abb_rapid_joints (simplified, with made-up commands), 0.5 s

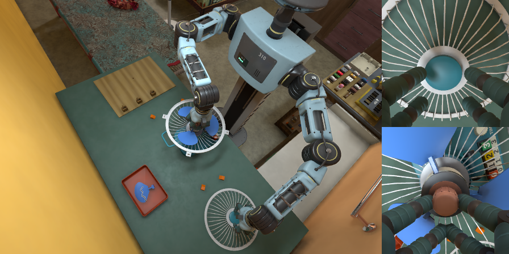R joints 95 0 -89 72 95 -92 -80, 465 75 245, -1 0 -100, -89 46 1, 19, tips 18 -17 130, 19 18 131, -19 5 130, -19 -4 130. L joints 82 58 -96 57 94 -76 -137, 534 493 103, 0 0 -100, 72 70 0, 38, tips 19 27 131, 19 -27 131, -19 -27 131, -19 27 131. Torso joints 716. Base. Camera 776 299 971, -34 -28 -89, -79 60 11
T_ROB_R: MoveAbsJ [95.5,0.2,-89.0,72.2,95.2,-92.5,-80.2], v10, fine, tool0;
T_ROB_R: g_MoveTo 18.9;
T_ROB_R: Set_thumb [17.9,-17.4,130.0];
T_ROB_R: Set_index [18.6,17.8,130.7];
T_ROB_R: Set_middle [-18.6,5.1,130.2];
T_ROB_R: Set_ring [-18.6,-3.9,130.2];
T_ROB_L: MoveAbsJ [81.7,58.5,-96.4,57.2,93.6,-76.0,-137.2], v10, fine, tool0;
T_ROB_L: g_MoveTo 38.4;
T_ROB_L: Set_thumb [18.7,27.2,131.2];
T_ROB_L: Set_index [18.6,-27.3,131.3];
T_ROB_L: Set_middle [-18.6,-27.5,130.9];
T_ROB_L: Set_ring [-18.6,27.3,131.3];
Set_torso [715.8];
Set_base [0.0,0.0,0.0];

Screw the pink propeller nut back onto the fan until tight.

T_ROB_R: MoveAbsJ [97.5,3.6,-91.9,74.1,97.6,-90.4,-7.2], v50, fine, tool0;
T_ROB_R: g_MoveTo 4.1;
T_ROB_R: Set_thumb [18.4,14.5,111.3];
T_ROB_R: Set_index [18.6,-27.4,97.1];
T_ROB_R: Set_middle [-18.6,-34.4,93.6];
T_ROB_R: Set_ring [-18.6,35.5,92.7];
T_ROB_L: MoveAbsJ [81.6,58.5,-96.4,57.1,93.6,-75.9,-137.3], v10, fine, tool0;
T_ROB_L: Set_thumb [18.8,27.6,131.5];
T_ROB_L: Set_index [18.6,-27.6,131.6];
T_ROB_L: Set_middle [-18.6,-28.1,131.3];
T_ROB_L: Set_ring [-18.6,28.1,131.3];
Set_base [0.0,0.1,0.0];
